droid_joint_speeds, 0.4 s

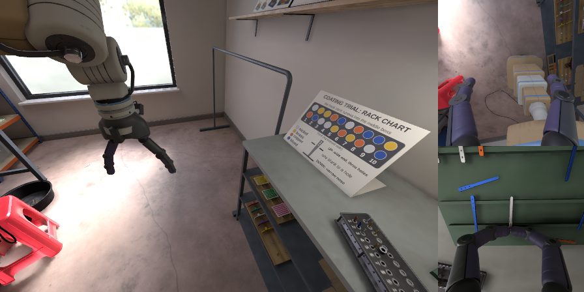R joints 34 117 -70 106 -50 13 -103, 135 -630 837, 1 0 -100, -98 -21 -1, 0, tips 0 -9 129, 0 7 130. L joints 140 13 -121 92 -72 46 -107, 400 177 1058, 0 0 -100, 0 -100 0, 126, tips 0 75 146, 0 -74 147. Torso joints 450. Base. Head -2 36. Camera 111 -5 1335, 81 -2 -59, -3 -100 0

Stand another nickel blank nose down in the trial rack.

[0.00, 0.04, 0.05, 0.03, -0.04, 0.03, 0.01, 1.00, 0.000, 0.000, 0.000, 0.000, 0.000, 0.000, 0.00, 0.00, 0.00, 0.00, 0.00, 0.00, 0.00, 0.00, 0.000, 0.000, 0.000, 0.000, 0.000, 0.000, 0.000, 0.000, 0.000, 0.000, 0.00, 0.00]
